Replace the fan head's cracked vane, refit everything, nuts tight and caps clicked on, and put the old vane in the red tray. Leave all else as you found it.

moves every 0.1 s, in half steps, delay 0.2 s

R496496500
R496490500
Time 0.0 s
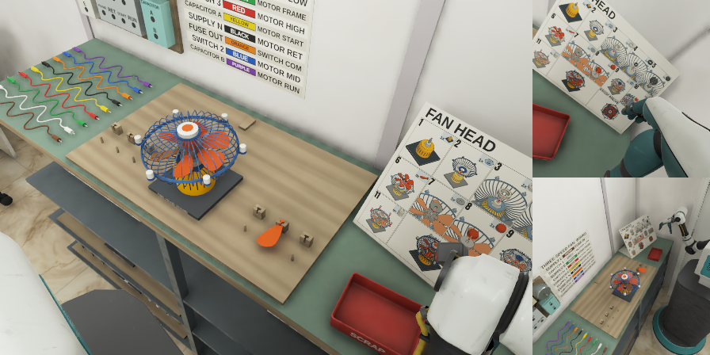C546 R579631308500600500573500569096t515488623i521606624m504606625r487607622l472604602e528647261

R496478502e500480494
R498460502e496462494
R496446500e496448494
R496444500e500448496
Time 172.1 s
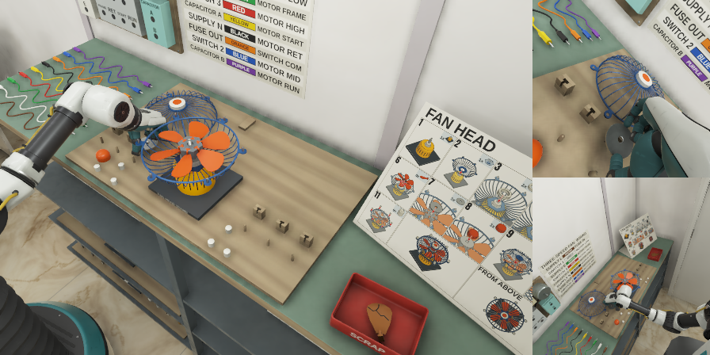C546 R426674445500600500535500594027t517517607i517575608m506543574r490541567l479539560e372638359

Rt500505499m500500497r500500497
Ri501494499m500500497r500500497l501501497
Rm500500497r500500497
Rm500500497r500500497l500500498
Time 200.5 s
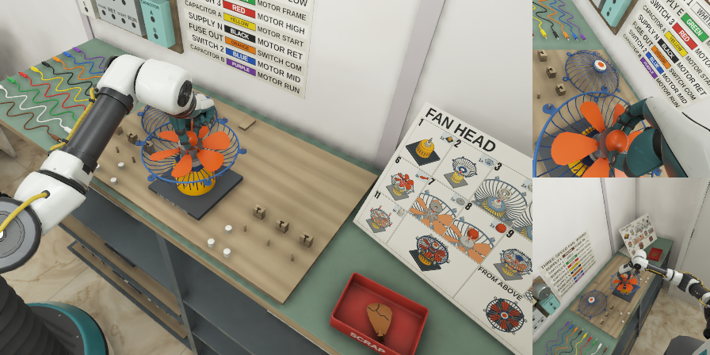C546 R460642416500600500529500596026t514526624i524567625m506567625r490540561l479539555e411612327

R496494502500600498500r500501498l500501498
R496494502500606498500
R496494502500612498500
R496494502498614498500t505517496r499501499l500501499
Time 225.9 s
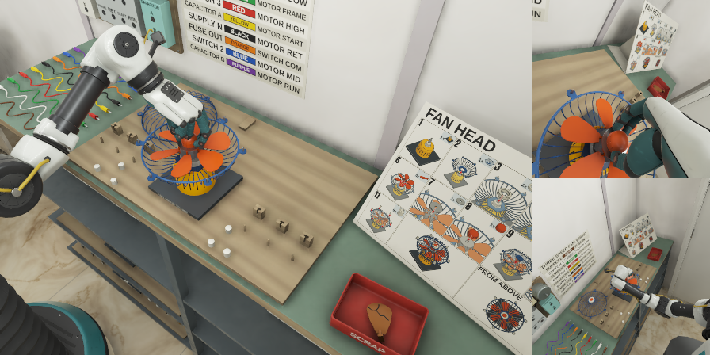C546 R459642416499600502598501483026t516527624i525568625m506568625r490543556l478542551e390628362

R498496504
R498496502500508500500t504527491i497487497m500489496
R498496500500522500500t505527490m500488495
R498496500500534500500t506528490
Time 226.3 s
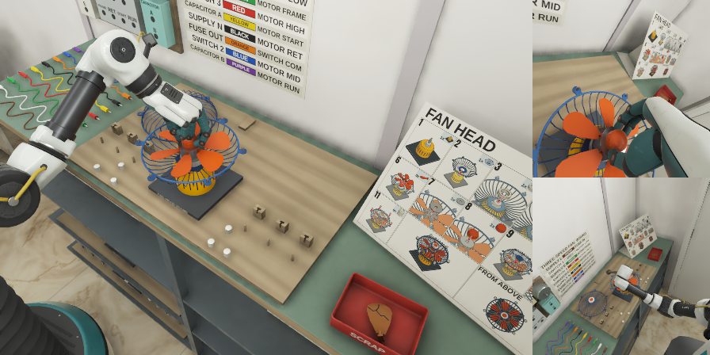C546 R459642416499600502598501481026t515527624i523568625m506568625r490543556l478542551e389628363

R498496500500538500500i498487496
R498496500500530498500t509528490m499487495
Rt511527490m499486495
hold
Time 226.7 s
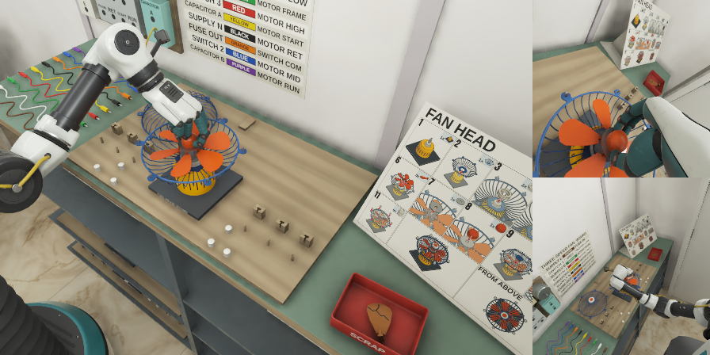C546 R460642416500600502591501459025t511528624i524567625m506569625r490543556l478542551e389625369

R498496498500500500500
Rt513528490
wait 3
Rt512524492i498490497m500487495
Rt505510498i499496499m500495498
Rt500499500i500501500m500501500
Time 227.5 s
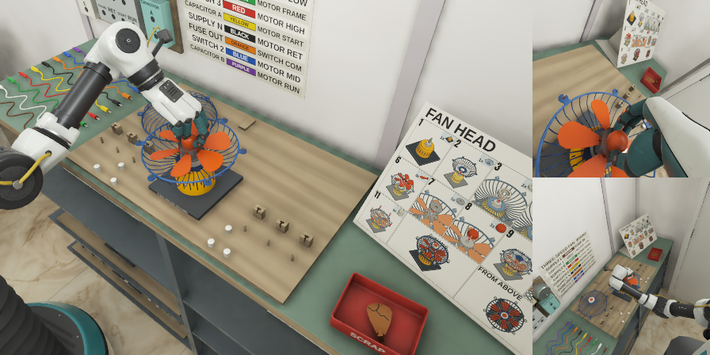C546 R459642416500600502591501458026t511527624i524567625m506569625r490543556l478542551e389625369

Rt500497500i500503500m499503500
Rt501496500i500505500m500505500
R496496500t503491500i500510500m500508500r500498504l500499503
Rt504491500i500507500m500505500
Rt503494501i500503501m500502500r500498507l501498506
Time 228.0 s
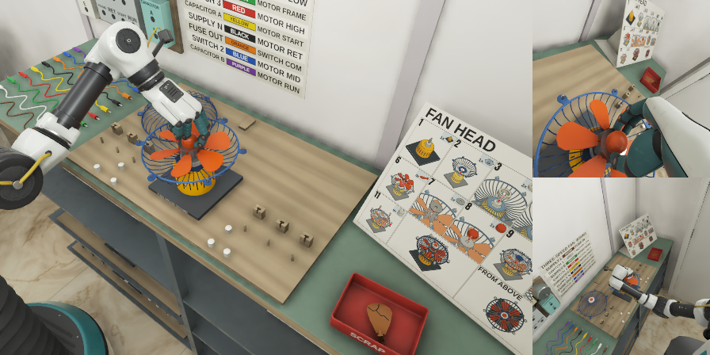C546 R460642416500600502591501458034t511523624i524571625m506573625r490543556l478542551e389625369

Rt502499501l500499503
R496494498t501501500l500500503
R498492498r500500502l500500502
R498480498r500500502
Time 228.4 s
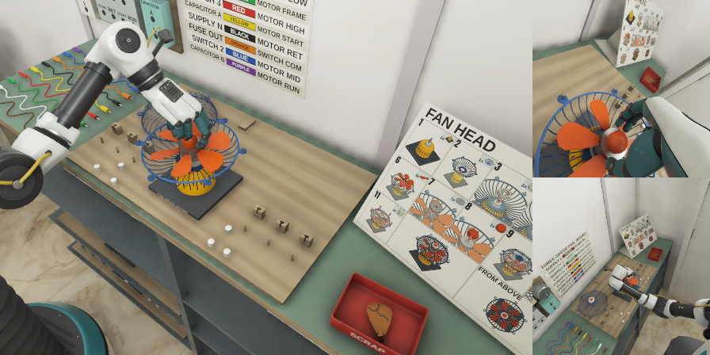C546 R460642416500600502591501457045t514516625i524576626m506577625r490541563l478540556e388625370

R498466500r500500502
R496464508500490500500l500500501
R494472518500480500500r500500501
R494484516500482498500
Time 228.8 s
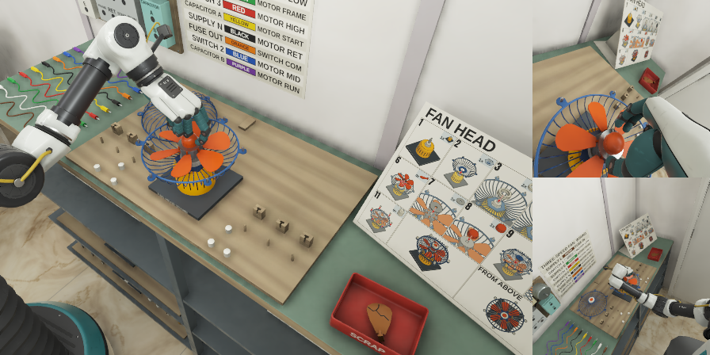C546 R460638416500600502591501458044t515517624i524576626m506577625r490541565l478540558e390624371

Rl501499501
hold
hold
Ri499501500
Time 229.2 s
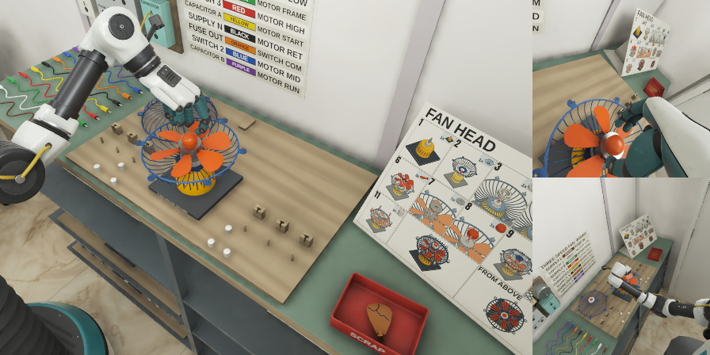C546 R459635419500600502595500468044t515517624i524576626m506577625r490541566l479539559e389624371

Rt500495501i498507501m500492496
Rt500485502i496518501m499475482
Rt500476500i495525499m499471466
Rt500476498i494522497m500477456
Ri495513497m501490471
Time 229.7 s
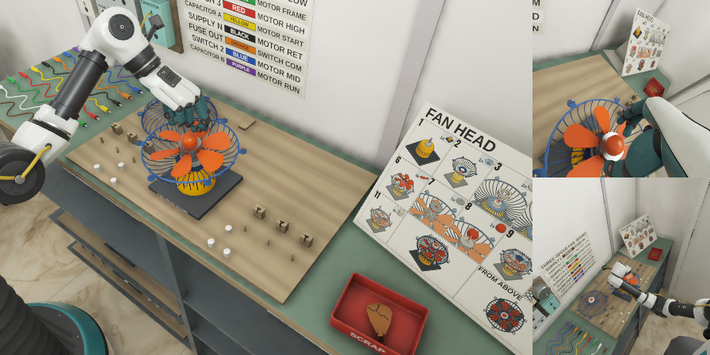C546 R459635419500600502595500467055t515503626i520593627m505553607r490541566l479539559e389624371

Rm501497484
Rm501500494
hold
hold
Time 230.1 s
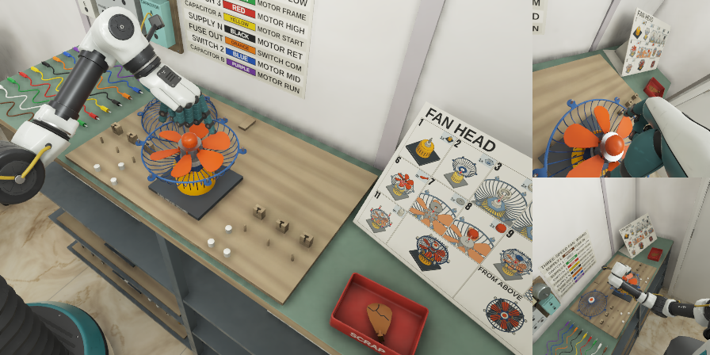C546 R459635419500600502595500467071t515488623i516604624m506543576r490541566l479539559e389624371

hold
R494500520500486502500t501510501i500494501
R489504542498472504500t501516500i500488501
R485506552498466502500t500515499i499488501
R485506552500464502500t500512493i500493499
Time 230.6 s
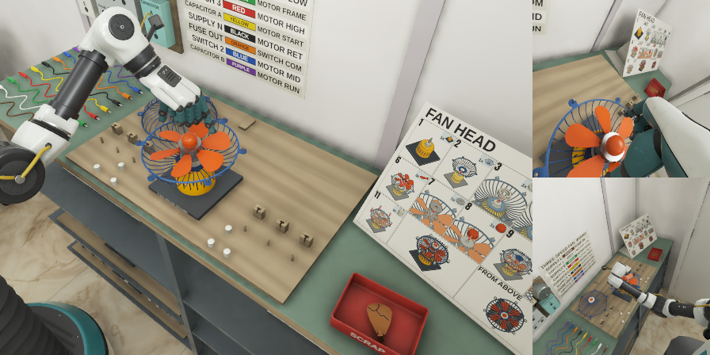C546 R459636422499600502597501474064t515493624i515600626m507544574r490541566l479539559e388623373

R483506550502464502500t500512486i500492490
R483508552502464502500t500509486i500490485
R483510552500464500500t500504491
R483510552500464500500t500501496i500497492
